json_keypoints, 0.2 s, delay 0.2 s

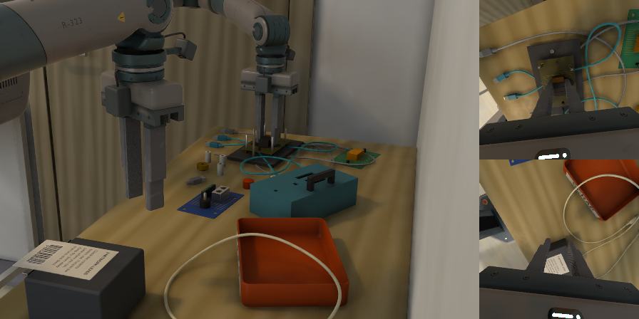R 561 -186 142, -1 0 -100, 89 -46 -1, 42. L 542 442 38, 0 0 -100, 99 -11 0, 25. Base. Camera 944 -843 466, -32 88 -34, 94 35 2
{"right": {"points": [561.5, -185.8, 262.4, 533.4, -171.7, 142.6, 588.0, -200.1, 142.3]}, "left": {"points": [542.4, 442.8, 157.7, 564.8, 440.0, 37.7, 519.6, 444.8, 37.7]}, "base": [0.0, 0.0, 0.000]}

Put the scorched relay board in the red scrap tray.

{"right": {"points": [561.6, -185.9, 262.3, 533.5, -171.7, 142.5, 588.1, -200.1, 142.1]}, "left": {"points": [542.3, 442.0, 169.5, 562.7, 440.5, 49.5, 522.5, 444.8, 49.4]}, "base": [0.1, 0.0, 0.000]}
